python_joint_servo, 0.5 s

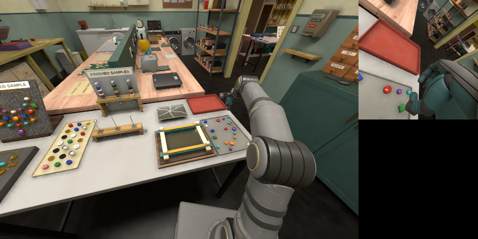R joints 1 18 -4 76 2 49 -1, 604 -17 130, 0 0 -100, 100 -6 0, 14, tips 14 21 91, 14 58 91, 6 36 62. Torso joints 407. Base. Head 8 42. Camera 39 170 528, 73 10 -68, 14 -99 0
arm.servo_j([0.010, 0.312, -0.063, 1.321, 0.038, 0.851, -0.021])
arm.gripper.move(0.014)
arm.move_thumb(0.014, 0.021, 0.091)
arm.move_index(0.014, 0.058, 0.091)
arm.move_middle(0.006, 0.036, 0.062)
torso.move(0.407)
base.move(0.000, 0.000, 0.000)
head.move(0.140, 0.731)

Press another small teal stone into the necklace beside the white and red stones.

arm.servo_j([0.117, 0.596, -0.038, 1.173, 0.114, 0.716, -0.139])
arm.move_thumb(0.013, 0.021, 0.090)
arm.move_index(0.015, 0.058, 0.091)
arm.move_middle(0.006, 0.037, 0.061)
